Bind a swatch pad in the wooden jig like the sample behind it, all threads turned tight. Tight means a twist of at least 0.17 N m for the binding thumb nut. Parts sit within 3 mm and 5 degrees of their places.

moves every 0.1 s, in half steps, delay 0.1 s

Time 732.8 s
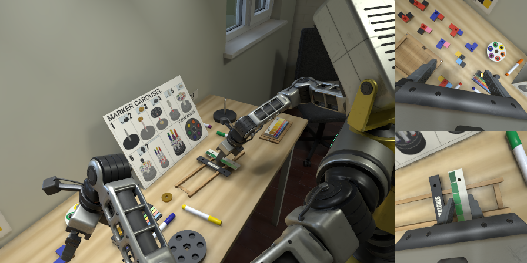C533 R519674467466588532569500573033e598610486 L431625345450587506513500599110e497607289

hold
R500500500500500500492
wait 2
R504480504500496500500
R509460509500490500500
R515450517500480500500
R522450524500470500500
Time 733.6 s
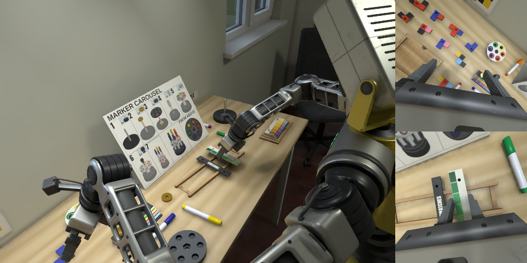C533 R520669468464588530565500576033e600608487 L431625345450587506513500599110e497607289

R531458532500466500500
R537466539500464500500
R541478543500464500500e579470514
R544486545500464500500e579478508
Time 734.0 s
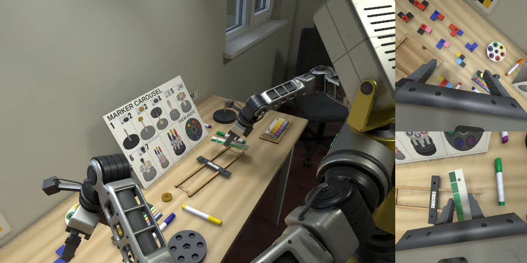C533 R527660476457588520543500590033e614602491 L431625345450587506513500599110e497607289

R546492545500462500500e576486502
R546496547500462500500
R546496547500464500500
R548498547500464500500
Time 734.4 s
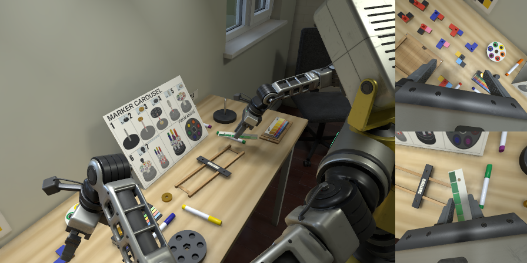C533 R537658486453588508517500599033e631598492 L431625345450587506513500599110e497607289

R548500547500462500500
R548500545500462500500
R548500545502462500500
R548500547502462498500
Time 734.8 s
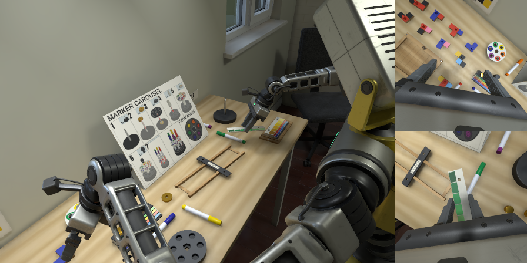C533 R547658496453588495490501599033e643597491 L431625345450587506513500599110e497607289

R548500547500462498500
R548500545500462500500
R550500544502464500500
R550500546502464500500
